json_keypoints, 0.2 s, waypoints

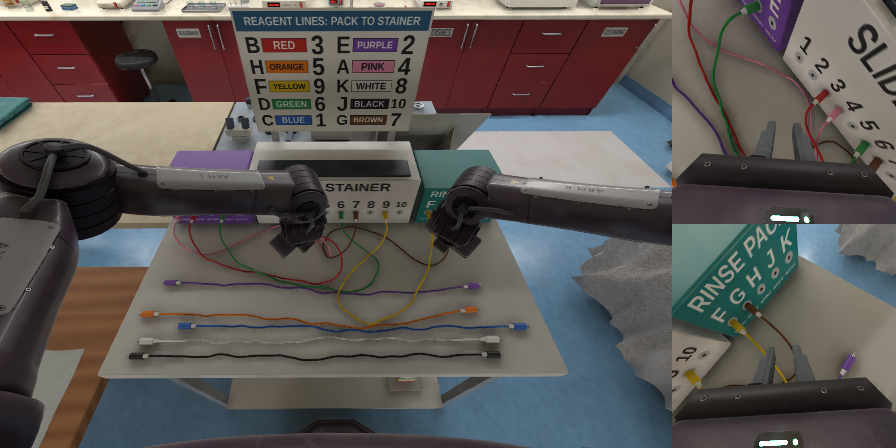R 563 -285 84, 45 -30 -84, -70 -70 -12, 24. L 566 111 82, 47 25 -85, 70 -69 19, 24. Base. Head 0 50. Camera 134 -2 662, 64 0 -77, 0 -100 0
{"right": {"points": [508.2, -248.2, 184.4, 578.0, -269.2, 86.6, 547.0, -300.2, 81.1]}, "left": {"points": [509.2, 82.0, 184.0, 581.2, 96.5, 86.7, 550.7, 126.3, 78.3]}, "base": [0.0, 0.0, 0.000], "head": [-0.001, 0.874]}

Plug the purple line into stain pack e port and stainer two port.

{"right": {"points": [498.9, -236.5, 174.7, 560.6, -272.2, 75.7, 524.4, -297.1, 72.0]}, "left": {"points": [499.5, 128.3, 174.4, 563.9, 159.4, 75.6, 528.1, 183.4, 69.4]}, "base": [0.3, 0.0, 0.000], "head": [0.001, 0.873]}
